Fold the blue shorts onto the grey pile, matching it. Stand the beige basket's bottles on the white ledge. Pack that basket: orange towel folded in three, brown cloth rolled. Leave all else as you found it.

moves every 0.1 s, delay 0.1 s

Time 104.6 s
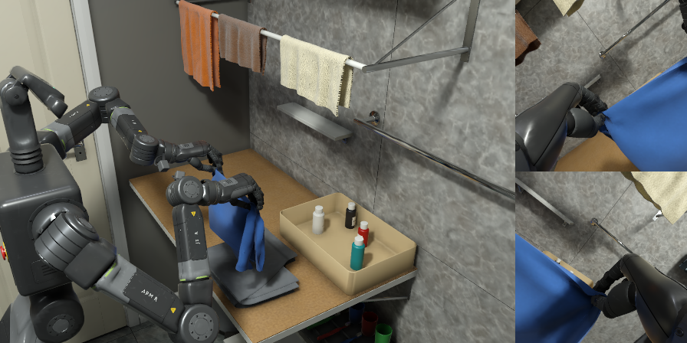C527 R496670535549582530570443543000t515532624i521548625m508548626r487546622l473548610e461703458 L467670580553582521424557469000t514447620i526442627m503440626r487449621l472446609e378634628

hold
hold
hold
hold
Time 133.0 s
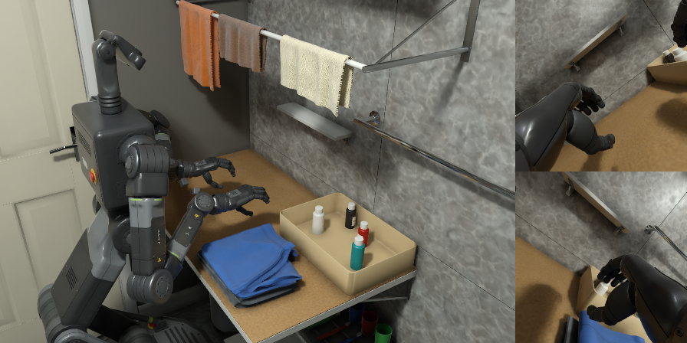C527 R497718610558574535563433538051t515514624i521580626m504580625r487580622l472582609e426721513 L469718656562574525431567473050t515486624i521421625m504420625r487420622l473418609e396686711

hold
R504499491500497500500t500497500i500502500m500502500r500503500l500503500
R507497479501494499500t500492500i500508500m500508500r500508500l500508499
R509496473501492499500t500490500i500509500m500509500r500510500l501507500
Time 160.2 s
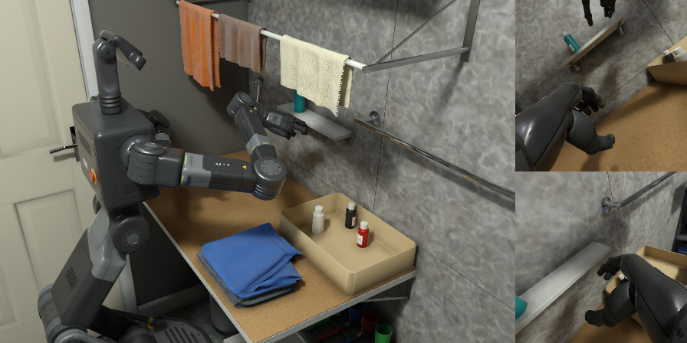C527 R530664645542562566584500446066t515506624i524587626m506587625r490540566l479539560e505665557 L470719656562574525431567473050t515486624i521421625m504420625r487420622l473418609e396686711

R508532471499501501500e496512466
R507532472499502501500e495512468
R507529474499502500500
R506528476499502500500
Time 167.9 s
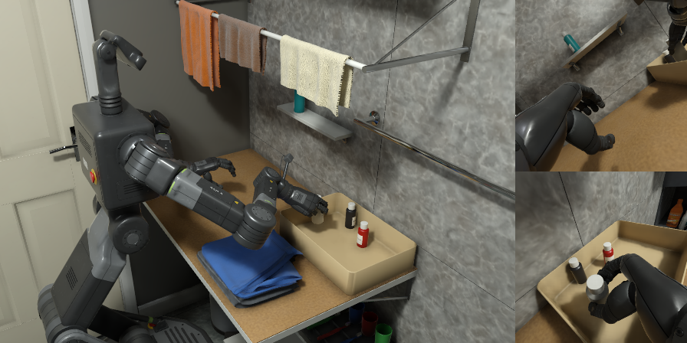C527 R549721614544572554578500437033t515520624i524568625m506569625r490542556l478542551e496683527 L470719656562574525431567473050t515486624i521421625m504420625r487420622l473418609e396686711

R487462500501498499500e505485494
R487462502501498499500e505486497
R489463505501498499500
R492462510502498498500
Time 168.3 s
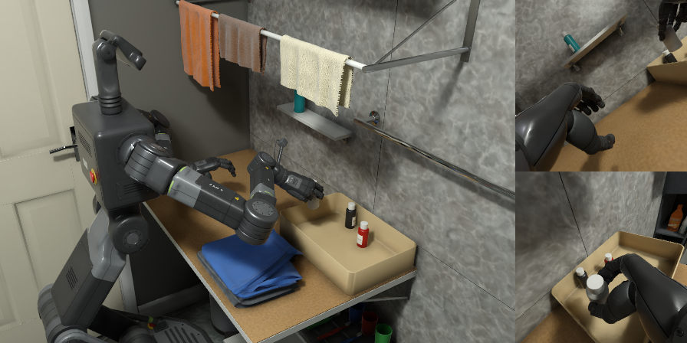C527 R544706614544570556579500439033t515520624i524568625m506569625r490543556l478542551e497678525 L470719656562574525431567473050t515486624i521421625m504420625r487420622l473418609e396686711

R492463516502497498500
R492464522503497498500
R491465528503497498500e510490524
R490466531503497498500
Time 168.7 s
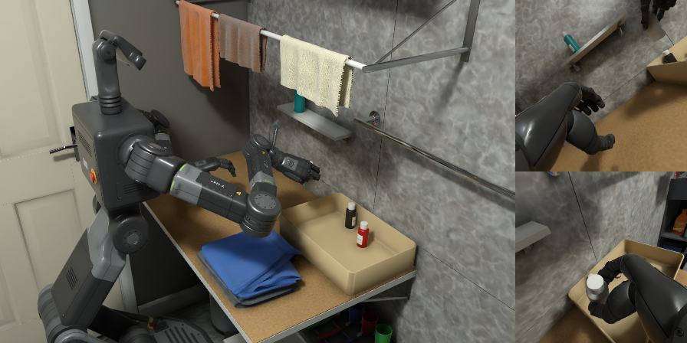C527 R541691621543567560581500442033t515520624i524568625m506569625r490543556l478542551e500675530 L470719656562574525431567473050t515486624i521421625m504420625r487420622l473418609e396686711

R489465534503497498500
R489465535503496498500
R490465534502496498500
R491464532502497498500e506483532
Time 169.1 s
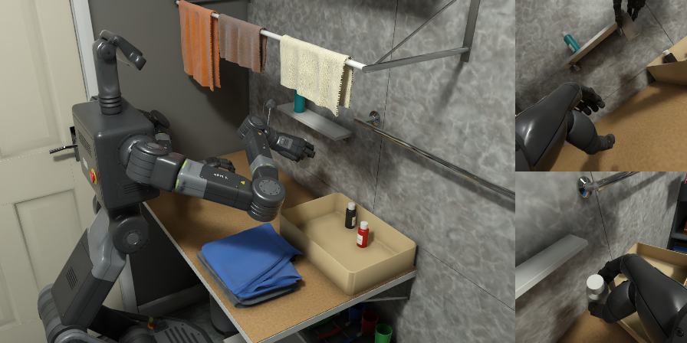C527 R537677635542563565584500446033t515520624i524568625m506569625r490543556l478542551e504671543 L470719656562574525431567473050t515486624i521421625m504420625r487420622l473418609e396686711

R490461530502498499500e505480533
R490459528502498499500e503478532
R490459527502498499500
R492461525502498499500
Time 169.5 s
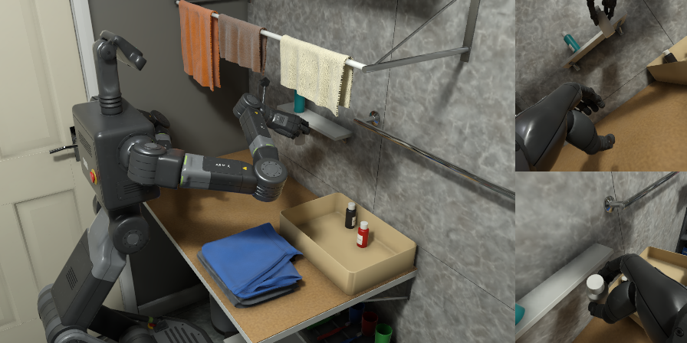C527 R534661648541561568586500449033t515520624i524568625m506569625r490543556l478542551e505663557 L470719656562574525431567473050t515486624i521421625m504420625r487420622l473418609e396686711

R494468523502498499500
R498476521
R507484523498499500500
R516490525496500502500e495482524
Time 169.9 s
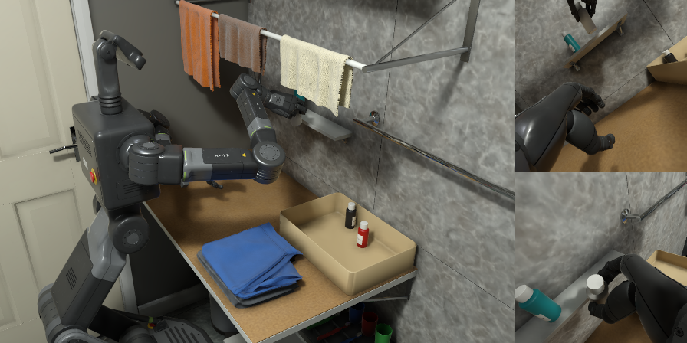C527 R531648658540559570587500451033t515520624i524568625m506569625r490543556l478542551e504656569 L469719656562574525431567473050t515486624i521421625m504420625r487420622l473418609e396686711

R522494525494500503500
R526496524494500504500
R527499522493500504500
R524502518493500504500
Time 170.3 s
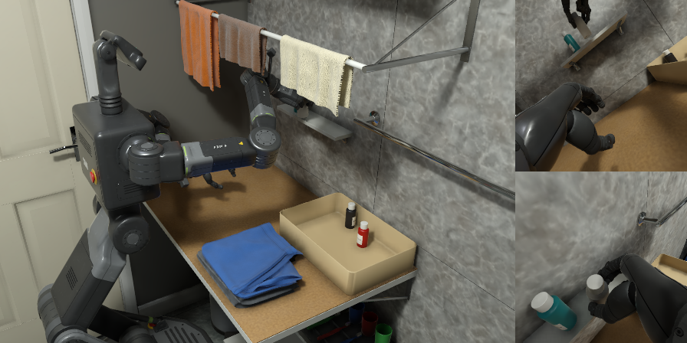C527 R540646669537566565587500451033t515520624i524568625m506569625r490543556l478542551e502649579 L470719657562574525431567473050t515486624i521421625m504420625r487420622l473418609e396686711

R515502510
hold
hold
hold
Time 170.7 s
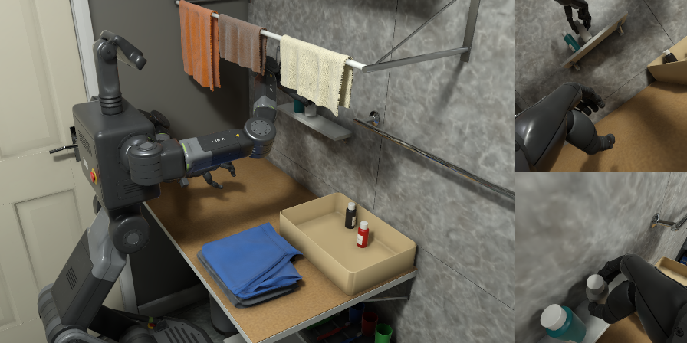C527 R546647674534572561587500451033t515520624i524568625m506569625r490543556l478542551e499646586 L469719657562574525431567473050t515486624i521421625m504420625r487420622l473418609e396686711

hold
hold
hold
R500499498
hold
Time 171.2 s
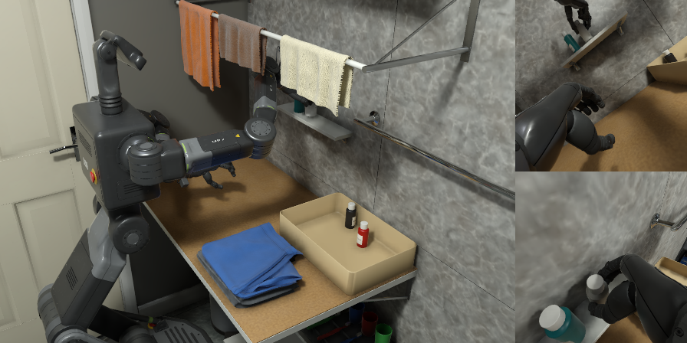C527 R547647674534572561587500451033t515520624i524568625m506569625r490543556l478542551e499646585 L469719657562574525431567473050t515486624i521421625m504420625r487420622l473418609e396686711

hold
hold
R499500499
R499502499
R499503499
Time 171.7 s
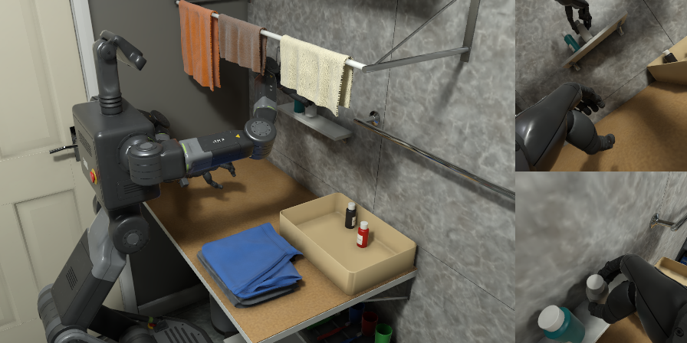C527 R547647674534572561587500451033t515520624i524568625m506569625r490543556l478542551e499646585 L469719657562574525431567473050t515486624i521421625m504420625r487420622l473418609e396686711

R499504498
R499504498
R499503499
hold
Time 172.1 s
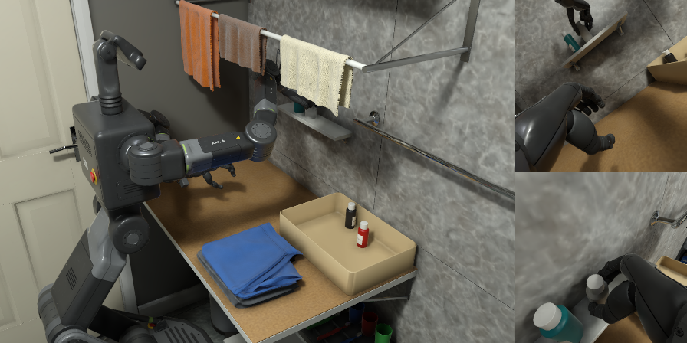C527 R547649674534571561587500451033t516520624i524568625m506569625r490543556l478542551e499647585 L469719657562574525431567473050t515486624i521421625m504420625r487420622l473418609e396686711

hold
hold
R500499499t500511498i499495499m500494498
R500498499t499500500i500499500m500500501
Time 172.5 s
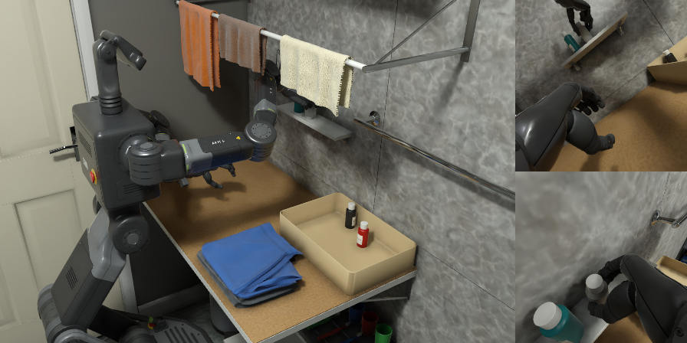C527 R547650674534572561587500451033t516520624i524568625m506569625r490543556l478542551e499648585 L469719656562574525431567473050t515486624i521421625m504420625r487420622l473418609e396686711

Rt500499500i500501500m500501500
R499498499500500500500t500499500i500502500m500502500
Rt500499500i500502500m500502500
Rt500498500i500503500m500503500
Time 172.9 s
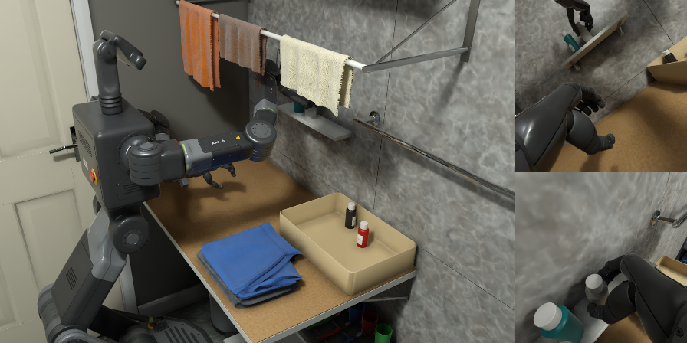C527 R547650674534572561587500451038t516518624i524570626m506571625r490543556l478542551e499647585 L470719657562574525431567473050t515486624i521421625m504420625r487420622l473418609e396686711

Rt500492500i500510500m500509500r500499504l500499503
Rt499488500i500515500m500514500
Ri500514500m500513500r500498507l501498506
Rt499495500l500499503
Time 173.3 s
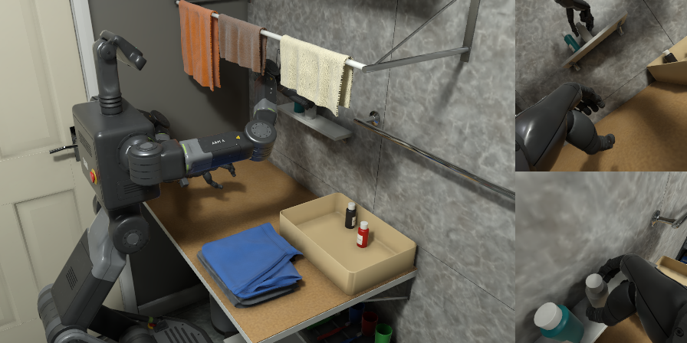C527 R547649674534572561587500451058t516509625i524582626m506582626r490542559l478541553e499647585 L469719657562574525431567473050t515486624i521421625m504420625r487420622l473418609e396686711

Rr500500503l500500503
R499498498r500500502l500500502
Rr500500502
hold
Rr500500502l500500501
Rr500499501
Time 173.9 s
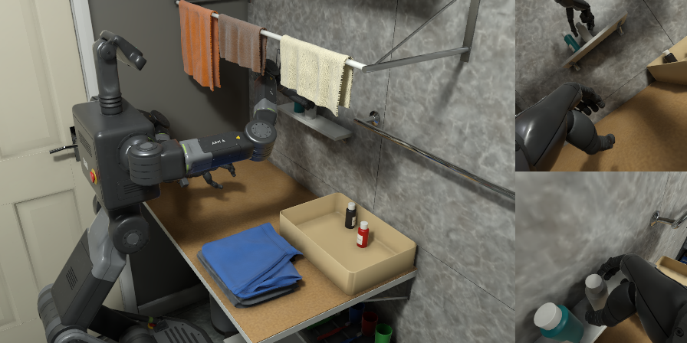C527 R547649674534572561587500451066t515506625i524587626m506587625r490541565l478540558e499647585 L469719656562574525431567473050t515486624i521421625m504420625r487420622l473418609e396686711

hold
R496499492l501499501
R490498482502500499500e508504481
R485497473504500498500
R483498470504500497500
